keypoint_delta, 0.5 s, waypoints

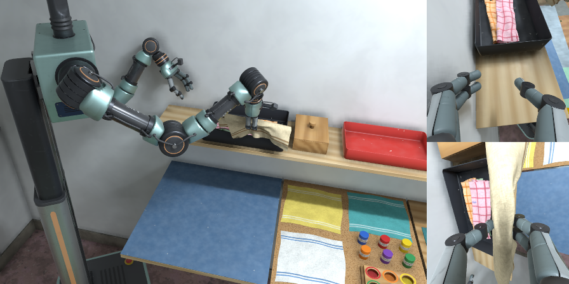R 163 726 1200, 10 89 44, -20 45 -87, 11, tips 0 -14 144, 12 15 146, -12 14 146. L -107 747 1473, 59 79 -19, -37 5 -93, 58, tips 0 38 146, 12 -37 147, -12 -37 147. Base. Camera 1975, 1 56 83, 100 -2 0

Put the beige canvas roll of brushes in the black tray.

R504495577498505490502495510t500511495i500489496m500490496 L500500501498500495501500504t500500500i500500500m500501499 B501499500
